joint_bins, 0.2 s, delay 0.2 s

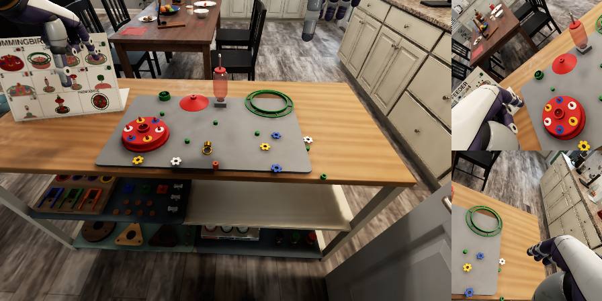R joints 139 29 -97 95 96 -102 85, 500 -120 444, 0 0 -100, 91 -42 0, 96, tips 15 -12 123, 21 106 124, 4 106 125, -13 107 122, -28 104 102. L joints 94 60 -56 103 76 -98 37, 545 320 343, 0 0 -100, -100 0 0, 72, tips 15 12 123, 15 -105 124, 6 -44 75, -10 -40 67, -21 -38 62. Torso joints 645. Base. Head 2 46. Camera 130 3 537, 69 3 -72, 4 -100 0

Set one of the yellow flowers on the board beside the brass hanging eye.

128 128 128 128 128 128 128 255 128 128 128 128 128 128 128 128 128 128 128 128 128 128 128 122 127 122 137 112 125 158 153 128 120 129 128 141 128 128 128 128 128 128 128 128 128 128 128 128 128 128 128 128
